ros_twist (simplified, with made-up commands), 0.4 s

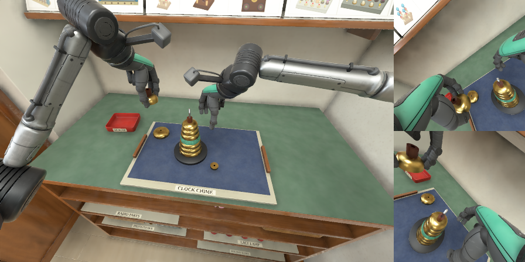R 552 -61 182, -3 8 -100, 98 21 -1, 66, tips 15 7 124, 24 87 125, 7 87 125, -10 40 66, -21 39 59. L 554 108 257, -1 -1 -100, -99 15 0, 39, tips 15 -19 124, 24 -73 125, 6 -74 125, -10 -43 56, -22 -42 50. Base. Camera 163 -4 484, 73 -4 -68, -5 -100 1

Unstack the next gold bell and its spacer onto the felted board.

right_twist: {linear: {x: 0.031, y: 0.010, z: 0.008}, angular: {x: 0.03, y: 0.01, z: 0.07}}
right_gripper: {position: 0.066}
right_thumb: {thumb_x: 0.000, thumb_y: 0.000, thumb_z: 0.000}
right_index: {index_x: 0.000, index_y: 0.000, index_z: 0.000}
right_middle: {middle_x: 0.000, middle_y: 0.000, middle_z: 0.000}
right_ring: {ring_x: 0.000, ring_y: 0.000, ring_z: 0.000}
right_little: {little_x: 0.000, little_y: 0.000, little_z: 0.000}
left_twist: {linear: {x: 0.000, y: 0.175, z: -0.161}, angular: {x: 0.02, y: 0.00, z: 0.22}}
left_gripper: {position: 0.024}
left_thumb: {thumb_x: -0.002, thumb_y: 0.009, thumb_z: 0.005}
left_index: {index_x: 0.001, index_y: -0.005, index_z: 0.003}
left_middle: {middle_x: 0.000, middle_y: -0.002, middle_z: 0.002}
left_ring: {ring_x: 0.000, ring_y: 0.000, ring_z: 0.000}
left_little: {little_x: 0.000, little_y: 0.000, little_z: 0.000}
cmd_vel: {linear: {x: 0.000, y: 0.000}, angular: {z: 0.000}}
